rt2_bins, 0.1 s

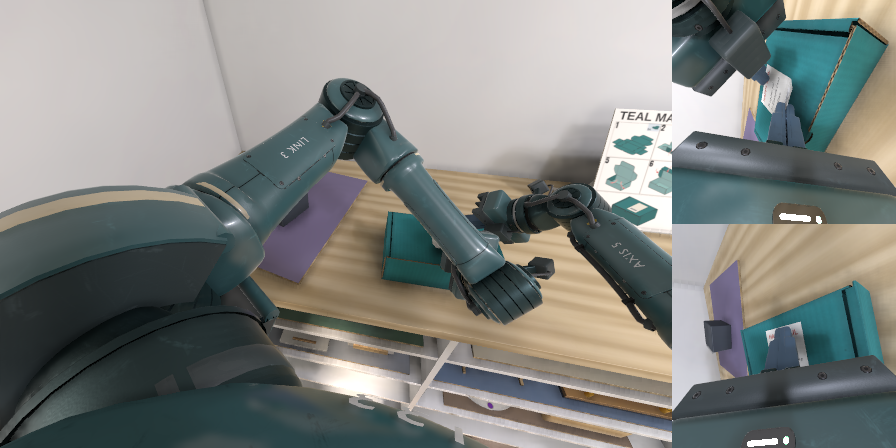R 590 192 92, 9 74 -67, 45 -63 -63, 0. L 507 157 93, 70 49 -53, -43 -31 -85, 0. Base. Head 47 41. Camera 86 61 474, 51 55 -66, 73 -68 0

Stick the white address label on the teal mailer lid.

0 128 128 127 128 128 128 255 128 128 128 128 128 128 255 128 128 128 128 128
